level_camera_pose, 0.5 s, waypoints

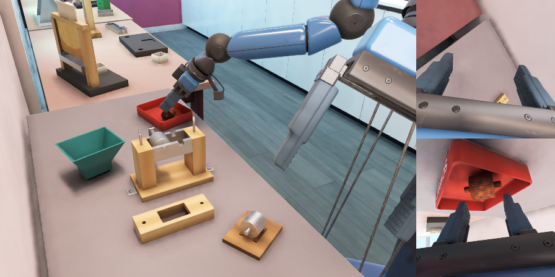R -118 444 949, -65 74 14, -21 0 -98, 52. L 107 183 229, -50 81 -30, -85 -40 34, 94. Base. Camera 504, 0 51 86, 100 1 0
R470611487435574514479500402052 L527546307450581470415460534094 B500500500

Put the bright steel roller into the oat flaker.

R485590460442580517470499405052
